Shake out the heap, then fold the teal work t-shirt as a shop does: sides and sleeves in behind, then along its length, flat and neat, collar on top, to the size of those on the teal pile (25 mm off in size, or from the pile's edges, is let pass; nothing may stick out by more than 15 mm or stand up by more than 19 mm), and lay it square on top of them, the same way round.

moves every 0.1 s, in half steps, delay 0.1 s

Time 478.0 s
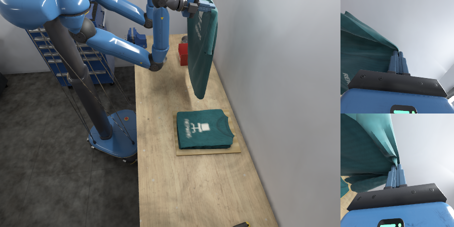C554 R546603460597520514520402503003e479671451 L530604565597521515521402503002e464671556

hold
hold
hold
hold
hold
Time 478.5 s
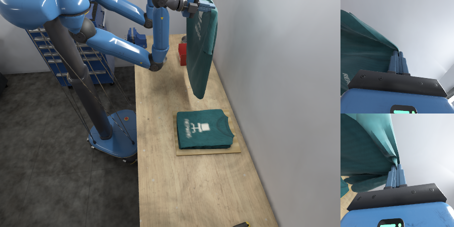C554 R546603460597520514520402503003e479671451 L530604565597521515521402503002e464671556

hold
hold
hold
hold
hold
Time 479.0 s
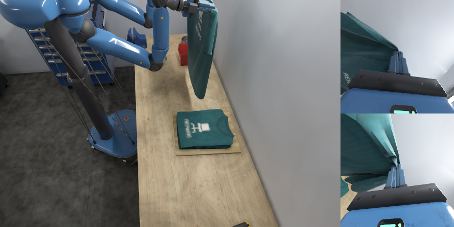C554 R545603460597520514520402503003e479671451 L530604565597521515521402503002e464671556

hold
hold
hold
hold
hold
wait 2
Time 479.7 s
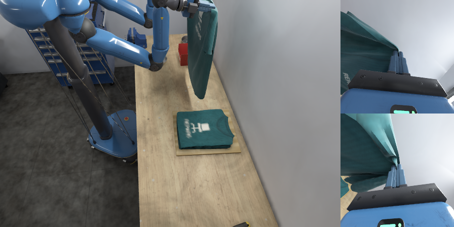C554 R546603460597520514520402503003e479671451 L530604565597521515521402503002e464671556

hold
hold
hold
hold
R509500500 L510500502
R523504502 L523504502
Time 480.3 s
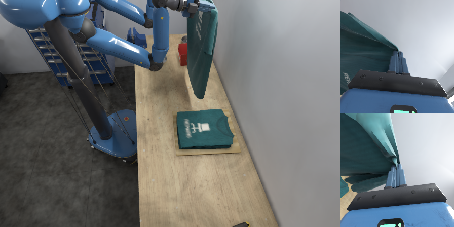C554 R546603460597520514520402503003e479671451 L530604565597521515521402503002e464671556

R538508504 L538506504
R546508504 L548508503501500497500
R551508504 L552508506
R551508504501502497500 L552510506
R549510505 L549508505
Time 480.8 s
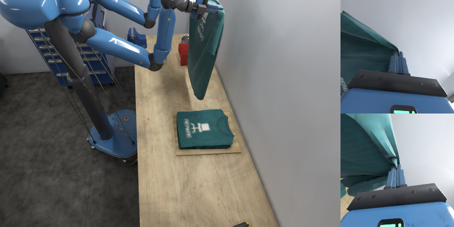C554 R556605461597520514520402503003e479671452 L541606566597520515520402503002e464671556

R548510503 L549506505
R548508503499500498500 L549506505501502497500
R548508503 L551508504
R549508505 L552508506499500498500
R549508505 L552508506
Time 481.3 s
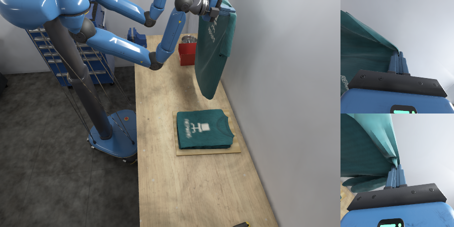C554 R570608462597519514519402502003e480670452 L556609567597520514519402502002e465670557

R549508505 L551508504
R549508505 L551508504501500497500
R548506503501502497500 L549508505
R548506503 L548506503
R549508505499500498500 L550506502
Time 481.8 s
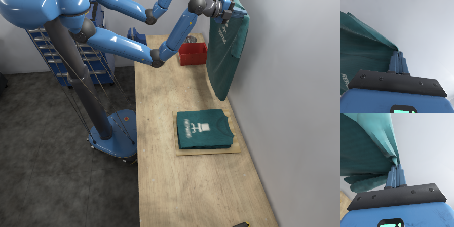C554 R585611464597519513519402502003e482665453 L571611569597519514519402502002e467665558

R549508505 L551508504
R548508503 L551508504501502497500
R548508503 L551508504
R548508503501502497500 L549506505
R546506504 L547506506499500498500
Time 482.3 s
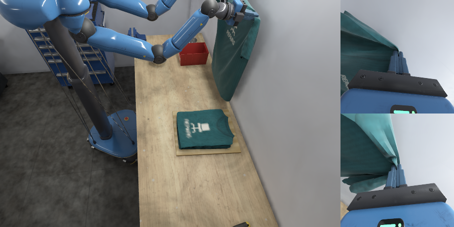C554 R599614465597518513518402503003e485659453 L585614570597518513518402502002e470659559

R538504504 L538504504
R525502501 L526502503
R511500499 L512500501
hold
hold
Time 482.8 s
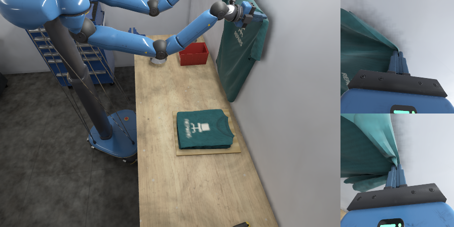C554 R609616466598517513517402502003e487653454 L595616570598518513518402502002e473652559

R497498499
hold
hold
hold
hold
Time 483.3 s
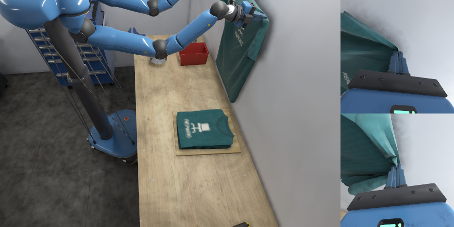C554 R608616466598517513517402502003e487653454 L595616570598518513518402502002e473652559

L498498501
hold
hold
hold
hold
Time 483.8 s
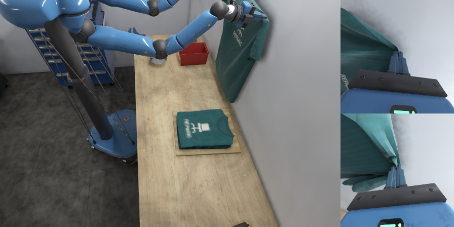C554 R609616466598517513517402502003e487653454 L595616570598518513518402502002e473652559

hold
hold
hold
hold
hold
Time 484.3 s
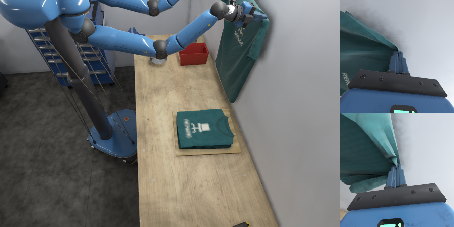C554 R609616466598517513517402502003e487653454 L595616570598518513518402502002e473652559

hold
hold
hold
hold
hold
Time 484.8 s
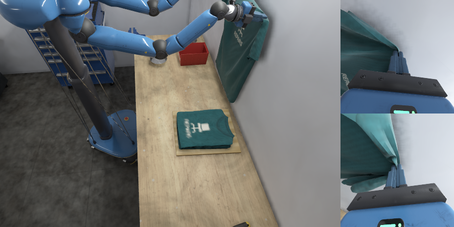C554 R609616466598517513517402502003e487653454 L595616570598518513518402502002e473652559

hold
hold
hold
hold
hold
hold
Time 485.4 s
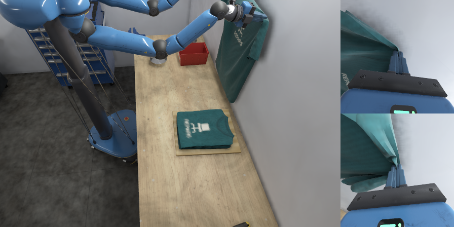C554 R609616466598517513517402502003e487653454 L595616570598518513518402502002e473652559

hold
hold
hold
hold
hold
hold
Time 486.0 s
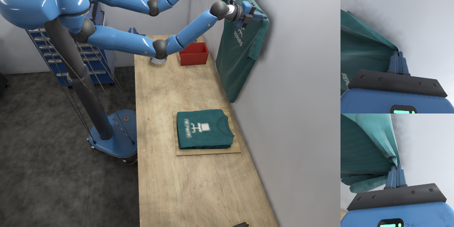C554 R609616466598517513517402502003e487653454 L595616570598518513518402502002e473652559

hold
hold
hold
hold
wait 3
R496512500500500500500 L496512500
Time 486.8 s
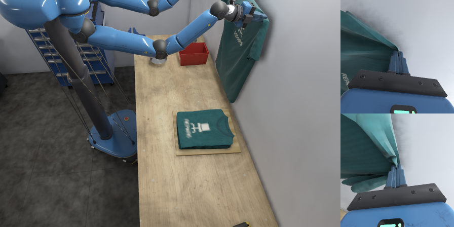C554 R609616466598517513517402502003e487653454 L595616570598518513518402502002e473652559

R491528500499500503500 L491528500501500502500
R486544498498500505500 L487544500500500504500
R480554496499500507500 L481554498499498507500
R475558494499500507500 L474558497499498507500
R471554494498500510500 L469554495500500509500
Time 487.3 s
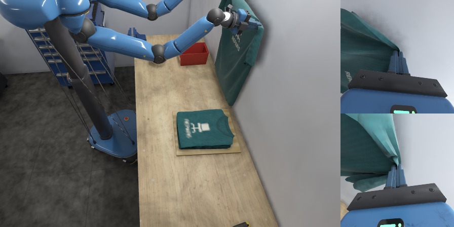C554 R605627466597522513522402503003e484660453 L592627570597522513522402503002e470659559

R464550495499500512500 L464552495499500512500
R460548495499500512500 L461550497497500512500
R457550494497500512500 L458548496499500512500
R454548493497500512500 L455546495499500512500
R452546492499500512500 L450548493499500512500
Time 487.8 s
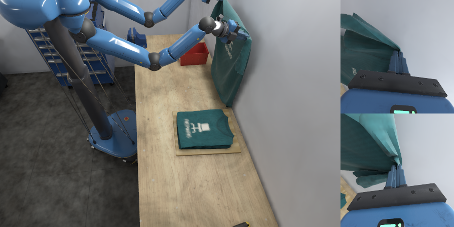C554 R595641464594533513532405505003e479671453 L581641569594532513532405504002e464671558

R450546493499500512500 L448546494499500512500
R447546492499500512500 L447544492499500512500
R446544493497500512500 L446544493497500512500
R446544493497500512500 L446546493497498512500
R443544492499500512500 L446544493499498512500
